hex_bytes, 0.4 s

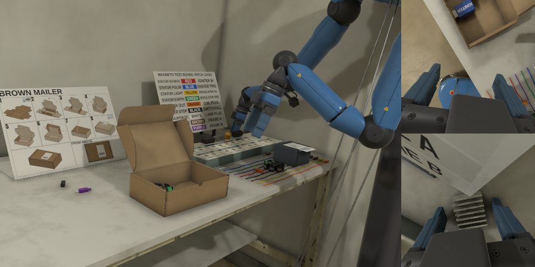R 210 446 1898, -25 97 1, 2 0 100, 78. L 182 246 1119, -34 94 -8, -11 5 99, 90. Base. Camera 467, 2 23 97, 100 -9 0

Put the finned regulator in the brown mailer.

8008008088008008009838008008008008008000B8800800800
